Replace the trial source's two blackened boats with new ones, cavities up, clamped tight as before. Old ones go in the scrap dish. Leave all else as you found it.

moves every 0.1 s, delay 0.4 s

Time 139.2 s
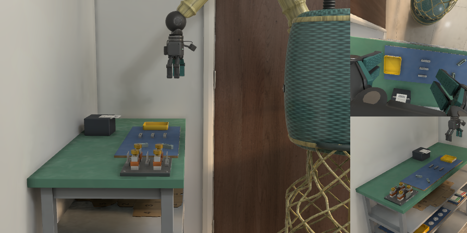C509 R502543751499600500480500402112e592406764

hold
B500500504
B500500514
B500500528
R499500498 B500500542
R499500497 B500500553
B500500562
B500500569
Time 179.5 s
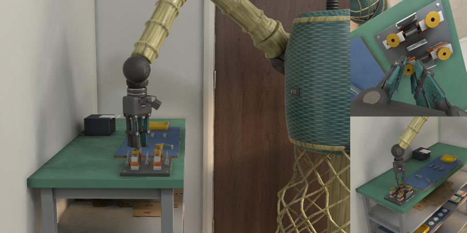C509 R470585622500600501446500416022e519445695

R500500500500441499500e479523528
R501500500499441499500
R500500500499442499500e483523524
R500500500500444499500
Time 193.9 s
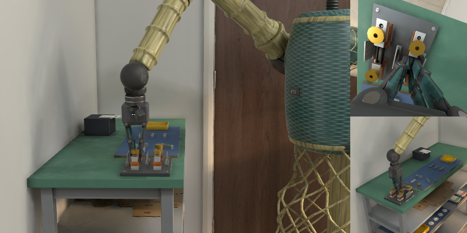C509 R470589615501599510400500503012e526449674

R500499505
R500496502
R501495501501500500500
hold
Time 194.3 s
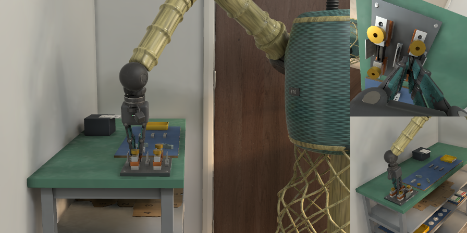C509 R470589616501599517400500503012e528449672

hold
hold
R500487500e502493506
R500474504e505484512
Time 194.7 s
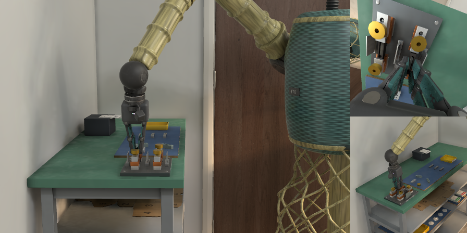C509 R470587617501598517400500503012e528448672

R502473523499500500500e505476524
R504483545e503473535
R505493561498500500500e501474542
R505499566498501500500e500476544
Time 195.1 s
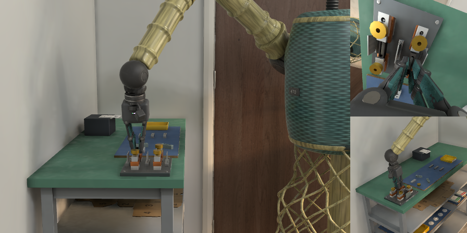C509 R470584617501598517400500503012e529445674

R505501567498501500500e499480545
R506501567498500500500e500482545
R506501568e501484545
R505501568499500499500
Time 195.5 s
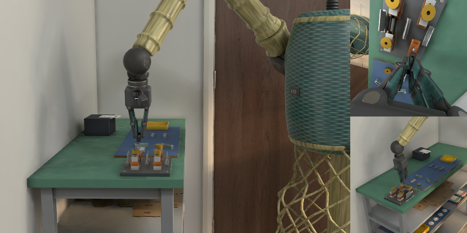C509 R472578637500599515400499503012e530434691

R505501567498500499500
R505501567498500500500e503489547
R506501567499500500500e505491548
R506501567499500500500e506493549
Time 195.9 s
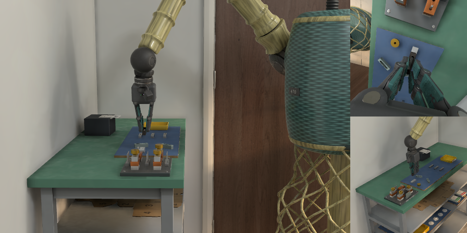C509 R475579666500599512400499503012e531427712

R505501567499500500500e507495550
R505501567499501500500e508496551
R505501567498501500500
R505501567
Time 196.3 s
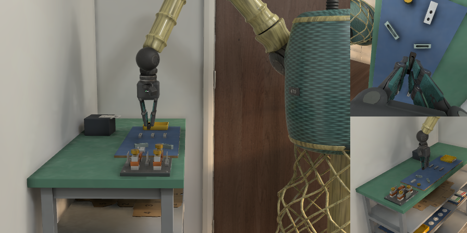C509 R477579695500600508400500503012e533423733

R505501567499500500500e514501552
R505500567499500500500e517504556
R505501567499500500500e519506555
R504501566499500500500e521507552
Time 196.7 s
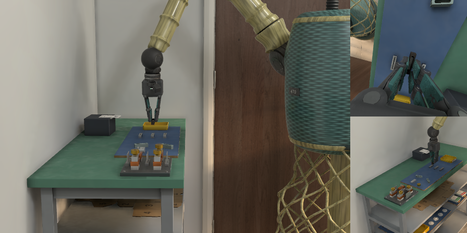C509 R480580724500600504400500504012e538422756

R504500560499500500500e521507546
R504501551e518507537
R502506535500500500500e507508522
R500511519e497507509
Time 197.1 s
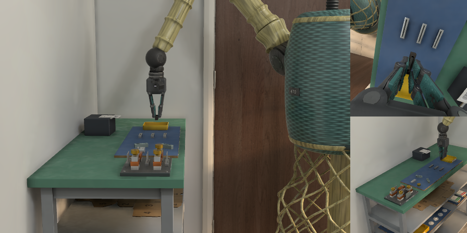C509 R483581753500600501400500504012e546425782

R499508507e495504501
R499503502
hold
hold
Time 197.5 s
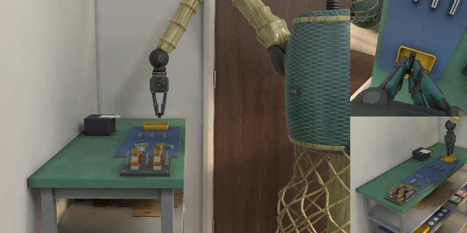C509 R484583772500600499400500503012e551428794

R500499499
hold
R500499499
R500498498
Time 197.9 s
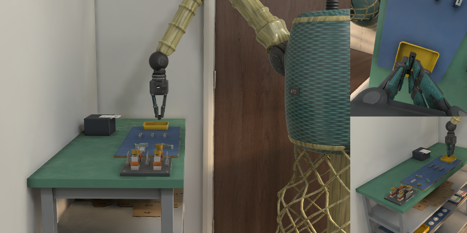C509 R484585773500600500400500503012e550429794

hold
hold
hold
R501510502
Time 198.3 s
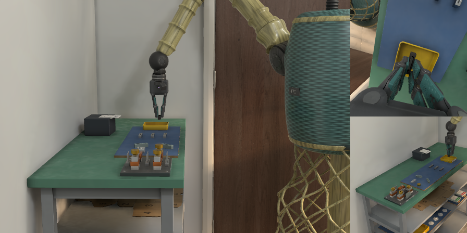C509 R484585773500600500400500503012e550428793

R502519503
R501522502
R500518501e488509499
R501512500
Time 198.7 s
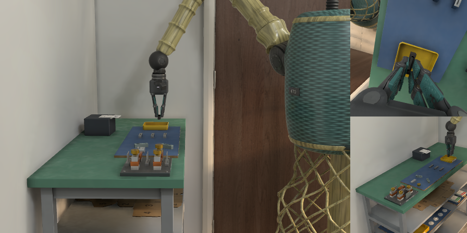C509 R484585773500600500400500503012e549429793

R501507500500500501510
R501503499500500500508
hold
hold
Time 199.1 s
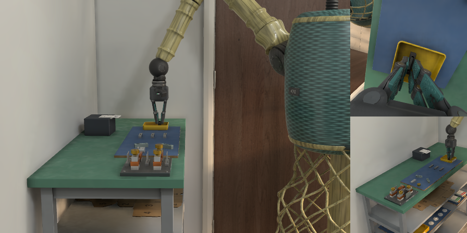C509 R484594774500600500400500504012e543433792

R500498500
R500488499
R501478496500499500514
R503476481500495500500e513486496
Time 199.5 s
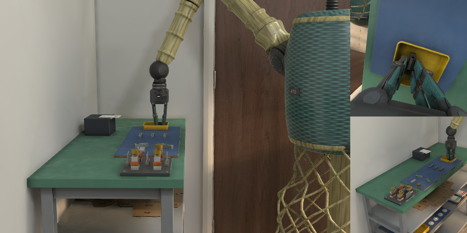C509 R484595774500600500400500504020e542434792

R504481463500491500500e505488487
R503489451500488500500e495491478
R503496445500486500500e488494473
R504500444500486500500e484497471
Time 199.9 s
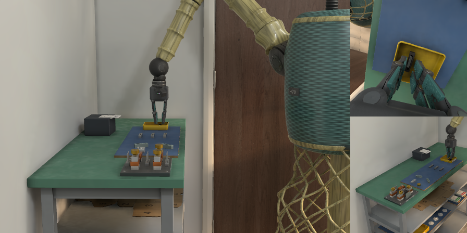C509 R484589772500600500400500502025e547430792

R505500444500486500500e484498471
R505500444499485500500e485499471
R504500444499485500500e486500471
R504500444499486500500e486501471
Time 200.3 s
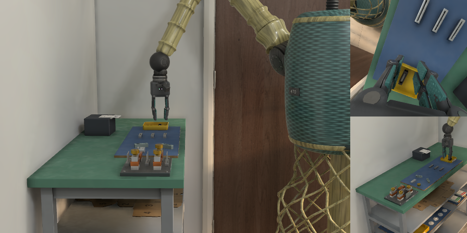C509 R486585751500600500401500484034e543426780

R504499444499486500500e486502471
R505499444499485500500e486503471
R504500443499485500500e487505470
R504500443499486500500e487506470
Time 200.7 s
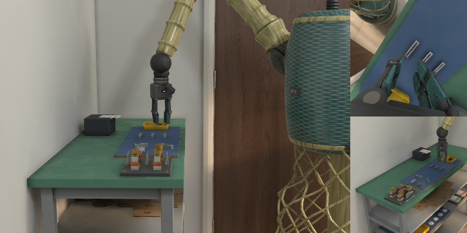C509 R487585727500600501407500463034e536426765

R504500444499486500500e487506471
R504499445499486500500e488507470
R504501447499486500500e488508471
R503504456499489500500e488510475
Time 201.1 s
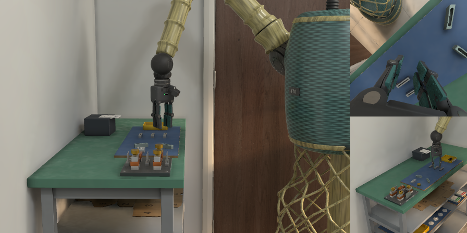C509 R489585703500600501417500444034e530427751

R502509468499492500500
R501512483499496500500
R500512493499498500500
R500507499
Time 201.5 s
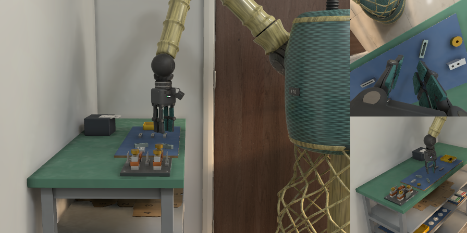C509 R491585680500600501431500428034e525430738

R500502500
hold
hold
hold
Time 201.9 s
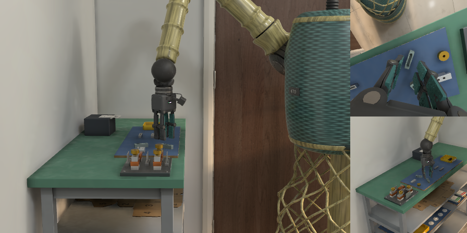C509 R491590673500600500435500424034e522433733

hold
R500500501
hold
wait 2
R501507501500500500492
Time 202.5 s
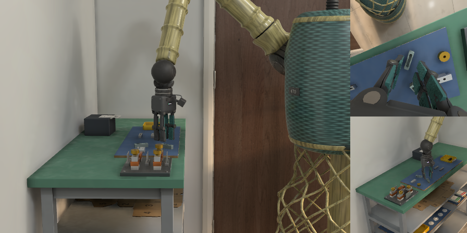C509 R491590673500600500435500424034e522433733

R501513501
R501514501
R500511500500501500483
hold
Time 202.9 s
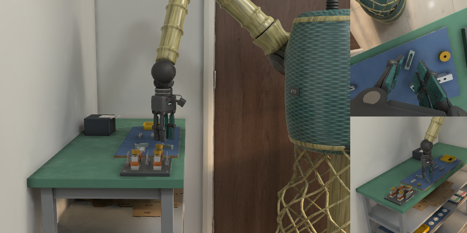C509 R491591674500600500435500424033e522433732

hold
hold
R500499500e500501503
R500489499500500500496e504495509
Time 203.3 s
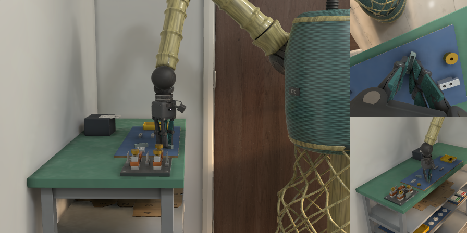C509 R491596674500600500434500425012e520435729

R500475497501501500500e511488513
R497462490502504502500e518480508
R494457482503507503500e522478495
R489463468504513504500
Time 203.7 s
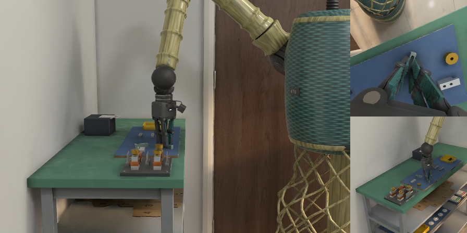C509 R491595674500600500434500425012e520435731

R485475457506518505500
R483488450508521505500e515497430
R482495448508522505500e512507426
R482499449508523505500e510514428
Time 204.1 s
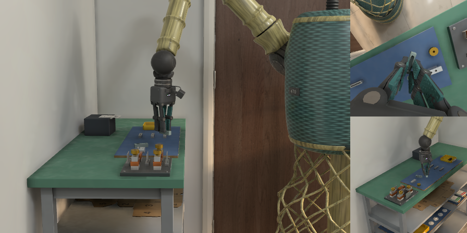C509 R488578667496600503426499433012e529426727

R482500449509522505500e508520432
R483500448509522504500e506527435
R483501448509522503500e504532440
R484502452509521502500e500536447
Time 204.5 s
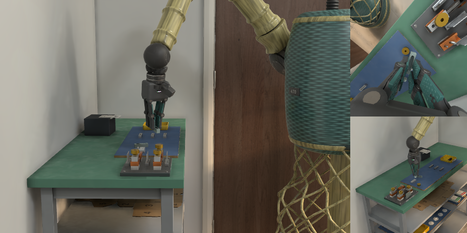C509 R480575645493598518408501460012e534428697

R486504459508518502500e498536456
R491510473505511501500
R496515488502505501500
R499514498
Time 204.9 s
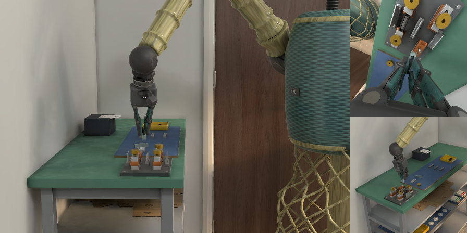C509 R473575623498594533400501492012e535442671

R500510501
hold
R500502500
hold
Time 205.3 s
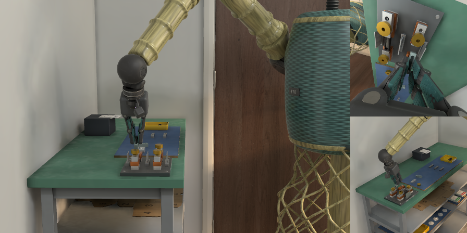C509 R470580616501593538400500504012e533451662

hold
R501500500
R501502500
R501504500
R500506500
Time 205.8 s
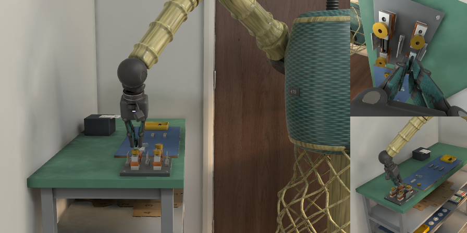C509 R470582616501593537400499503012e533452662

R500506499
R500505499
R500505499
R500505500
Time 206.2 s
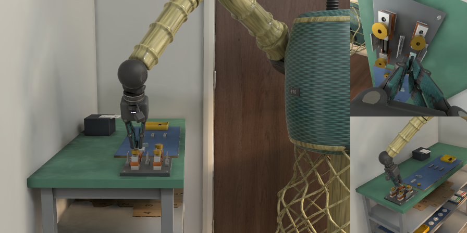C509 R470583616501593537400500503012e533453661

R500505500
R500504500
R500504499
R500503498
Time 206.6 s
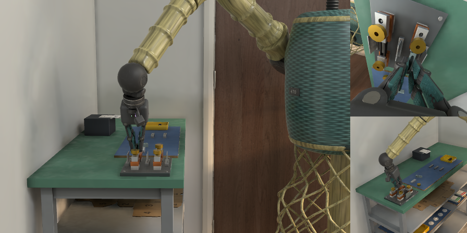C509 R470586616501593538400500503012e532454660

R500501498
R500499498499500500500
R500498499497500500500
R500499500495500500500
